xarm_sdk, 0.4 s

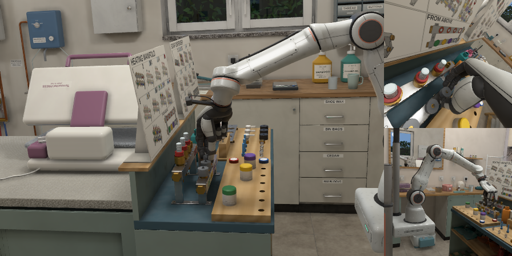R 662 -82 969, 3 5 -100, 40 -92 -3, 32, tips 20 40 177, 34 93 178, 9 94 178, -14 59 85, -31 57 77. Base. Camera 450 1349 1435, 17 -95 -25, -98 -17 -5
arm.set_servo_cartesian([662.1, -82.3, 968.6, -178.1, -2.5, 23.5])
arm.set_gripper_position(203)
arm.move_thumb(20.5, 39.6, 176.5)
arm.move_index(33.7, 93.2, 178.1)
arm.move_middle(8.6, 93.6, 178.0)
arm.move_ring(-13.6, 59.4, 84.8)
arm.move_little(-31.4, 57.4, 77.1)
base.move(0.0, 0.0, 0.0)

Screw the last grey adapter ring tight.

arm.set_servo_cartesian([660.4, -82.8, 969.7, -178.4, -2.6, 53.5])
arm.set_gripper_position(209)
arm.move_thumb(21.5, 38.8, 176.6)
arm.move_index(33.7, 93.0, 178.1)
arm.move_middle(8.5, 93.4, 177.8)
arm.move_ring(-14.3, 58.7, 89.9)
arm.move_little(-30.4, 57.4, 79.9)
base.move(-0.1, 0.0, 0.0)
